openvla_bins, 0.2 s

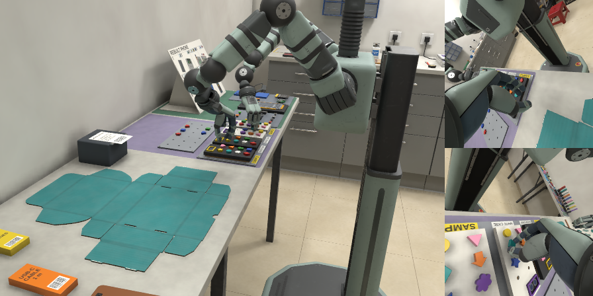R 118 -78 1654, -4 93 36, 30 35 -89, 3, tips 13 27 104, 13 49 105, 5 37 55, -8 35 49. L 5 -34 1311, -3 93 36, -73 22 -65, 21, tips 12 -23 105, 20 -56 105, 5 -56 106, -8 -34 55. Base. Camera 557, 4 -93 -36

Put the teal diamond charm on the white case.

127 129 128 128 128 128 0 128 128 128 128 128 128 128 128 128 128 128 128 128 128 128 128 128 128 67 128 128 128 128 128 128 128 128 128 128 128 128 128 128 128
